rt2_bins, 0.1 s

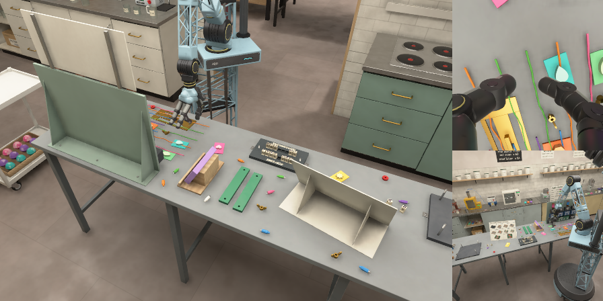R 482 -270 143, 16 -1 -99, 46 -89 9, 27, tips 0 -26 176, 30 125 157, 0 24 178, -30 122 159. Base. Camera 1905 -543 1192, -71 23 -66, 31 95 -1

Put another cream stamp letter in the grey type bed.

0 113 110 128 128 129 124 211 128 128 128 128 128 128 128 128 128 128 128 128 128 128 128
